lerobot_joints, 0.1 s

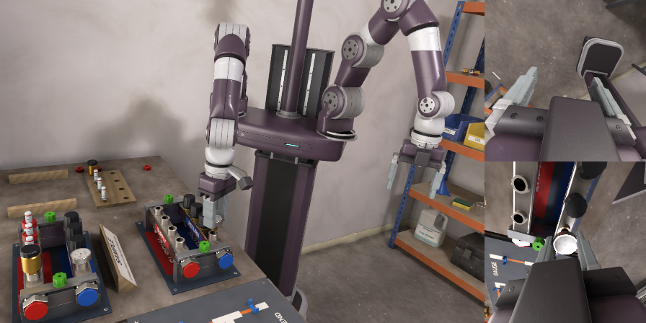R joints -20 37 33 70 0 39 122, 489 -28 127, 0 0 -100, -98 20 0, 38. L joints 52 12 14 126 0 28 -52, 242 417 226, 0 0 -100, 0 -100 0, 94. Torso joints 767. Base. Camera 1235 276 600, -88 -29 -36, -35 93 10
{"right_j1.pos": -20.5, "right_j2.pos": 37.2, "right_j3.pos": 33.1, "right_j4.pos": 70.2, "right_j5.pos": -0.1, "right_j6.pos": 39.3, "right_j7.pos": 121.8, "right_grip.pos": 41, "left_j1.pos": 51.7, "left_j2.pos": 11.8, "left_j3.pos": 14.3, "left_j4.pos": 126.1, "left_j5.pos": 0.3, "left_j6.pos": 27.9, "left_j7.pos": -51.9, "left_grip.pos": 100, "t1.pos": 767.4, "forward.pos": 0.0, "left.pos": 0.0, "turn_left.pos": 0.0}

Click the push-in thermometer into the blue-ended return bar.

{"right_j1.pos": -20.4, "right_j2.pos": 37.5, "right_j3.pos": 33.1, "right_j4.pos": 70.1, "right_j5.pos": -0.1, "right_j6.pos": 39.2, "right_j7.pos": 121.8, "right_grip.pos": 30, "left_j1.pos": 51.7, "left_j2.pos": 11.7, "left_j3.pos": 14.3, "left_j4.pos": 126.1, "left_j5.pos": 0.3, "left_j6.pos": 27.9, "left_j7.pos": -51.9, "left_grip.pos": 100, "t1.pos": 767.4, "forward.pos": 0.0, "left.pos": 0.0, "turn_left.pos": 0.0}
